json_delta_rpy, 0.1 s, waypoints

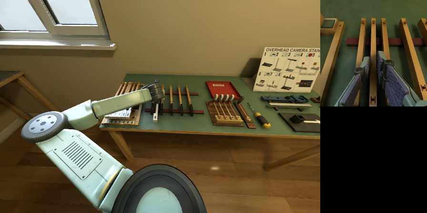R 781 0 40, 71 -5 -70, -7 -100 0, 16. Camera 236 -2 517, 69 -1 -73, -2 -100 0

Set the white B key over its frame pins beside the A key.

{"arm": {"position": {"x": 0.0, "y": 0.0, "z": 0.2}, "rotation": {"roll": -0.2, "pitch": -0.4, "yaw": -0.1}, "grip": 0.06}}
